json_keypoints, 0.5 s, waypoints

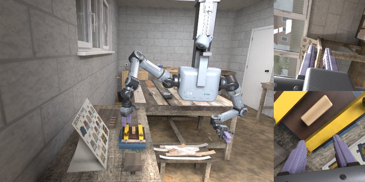R 407 -531 117, 0 0 -100, 93 -36 -1, 53. L 327 172 19, 100 0 -1, -1 -1 -100, 20. Base. Camera 1419 -340 597, -96 -12 -24, -13 99 3
{"right": {"points": [407.4, -531.7, 236.5, 373.0, -518.4, 116.7, 440.8, -544.2, 116.3]}, "left": {"points": [206.6, 172.9, 20.8, 326.4, 172.2, -0.6, 326.8, 172.5, 39.5]}, "base": [0.0, 0.0, 0.000]}

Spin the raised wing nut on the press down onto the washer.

{"right": {"points": [408.7, -540.3, 248.3, 373.6, -526.4, 128.4, 443.5, -553.7, 128.2]}, "left": {"points": [206.6, 172.1, 20.7, 326.4, 171.4, -0.6, 326.8, 171.6, 39.4]}, "base": [-0.1, 0.0, 0.000]}
